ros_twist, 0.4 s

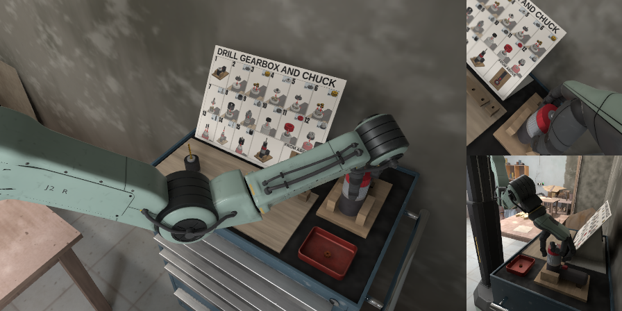R 713 -326 110, 0 -1 -100, 96 29 0, 58, tips 19 18 149, 31 94 150, 8 95 150, -13 48 79. Base. Camera 130 -502 711, 53 52 -67, 67 -74 -5

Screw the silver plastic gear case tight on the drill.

twist: {linear: {x: 0.002, y: -0.001, z: 0.001}, angular: {x: 0.01, y: -0.01, z: 0.97}}
gripper: {position: 0.050}
thumb: {thumb_x: -0.001, thumb_y: 0.013, thumb_z: 0.000}
index: {index_x: 0.000, index_y: -0.013, index_z: 0.000}
middle: {middle_x: 0.000, middle_y: -0.013, middle_z: 0.000}
ring: {ring_x: 0.000, ring_y: 0.000, ring_z: 0.000}
cmd_vel: {linear: {x: 0.000, y: 0.000}, angular: {z: 0.000}}
